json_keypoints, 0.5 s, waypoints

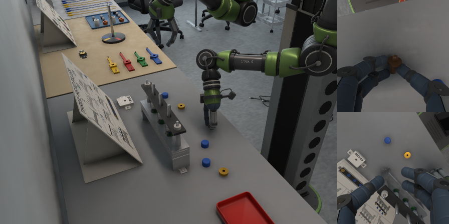R 418 -202 1081, 0 0 -100, -81 58 0, 26, tips 0 -22 146, 12 21 147, -12 20 146. L 339 26 824, 0 0 -100, 31 95 0, 10, tips 0 14 145, 12 -16 147, -12 -11 147. Base. Camera 812 802 1549, -30 -75 -59, -92 40 -5
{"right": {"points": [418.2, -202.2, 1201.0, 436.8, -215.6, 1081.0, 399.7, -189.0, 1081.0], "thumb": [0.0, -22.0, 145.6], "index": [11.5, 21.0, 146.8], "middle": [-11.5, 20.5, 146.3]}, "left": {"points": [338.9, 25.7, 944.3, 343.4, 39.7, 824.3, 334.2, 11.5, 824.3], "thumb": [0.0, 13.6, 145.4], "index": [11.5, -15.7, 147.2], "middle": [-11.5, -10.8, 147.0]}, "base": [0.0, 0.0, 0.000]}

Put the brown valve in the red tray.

{"right": {"points": [418.0, -202.3, 1201.1, 436.7, -215.7, 1081.1, 399.4, -189.0, 1081.1], "thumb": [0.0, -22.1, 145.6], "index": [11.5, 21.2, 146.7], "middle": [-11.5, 20.7, 146.3]}, "left": {"points": [338.9, 25.6, 967.2, 341.7, 35.2, 847.3, 335.5, 16.1, 847.2], "thumb": [0.0, 7.7, 143.4], "index": [11.5, -10.4, 145.0], "middle": [-11.5, -6.9, 145.8]}, "base": [0.2, 0.0, 0.001]}
